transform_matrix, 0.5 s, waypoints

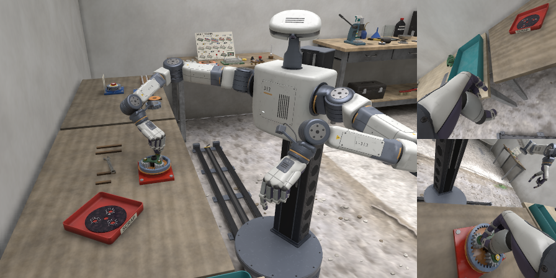R 481 -331 83, 0 -1 -100, -34 94 -1, 0, tips 15 40 123, 17 53 124, 7 45 63, -10 43 56, -22 41 51. L 493 277 164, 0 0 -100, -99 17 0, 32, tips 15 -14 124, 15 -79 126, 6 -43 74, -9 -40 66, -21 -39 60. Base. Camera 1109 682 705, -61 -67 -44, -74 67 -1
right matrix: -0.942 -0.335 0.001 0.481 -0.335 0.942 -0.005 -0.331 0.001 -0.005 -1.000 0.083; gripper: 0.000; thumb: 0.015 0.040 0.123; index: 0.017 0.053 0.124; middle: 0.007 0.045 0.063; ring: -0.010 0.043 0.056; little: -0.022 0.041 0.051
left matrix: -0.172 -0.985 0.001 0.493 -0.985 0.172 -0.003 0.277 0.003 -0.001 -1.000 0.164; gripper: 0.032; thumb: 0.015 -0.014 0.124; index: 0.015 -0.079 0.126; middle: 0.006 -0.043 0.074; ring: -0.009 -0.040 0.066; little: -0.021 -0.039 0.060
base: 0.000 0.000 0.000

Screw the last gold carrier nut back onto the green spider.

right matrix: -0.798 0.603 -0.007 0.481 0.603 0.798 -0.003 -0.333 0.004 -0.007 -1.000 0.076; thumb: 0.015 0.047 0.121; index: 0.018 0.048 0.122; middle: 0.007 0.045 0.062; ring: -0.010 0.044 0.056; little: -0.021 0.041 0.051
left matrix: -0.172 -0.985 -0.001 0.495 -0.985 0.172 -0.002 0.276 0.002 0.001 -1.000 0.163; thumb: 0.015 -0.014 0.125; ring: -0.010 -0.040 0.066
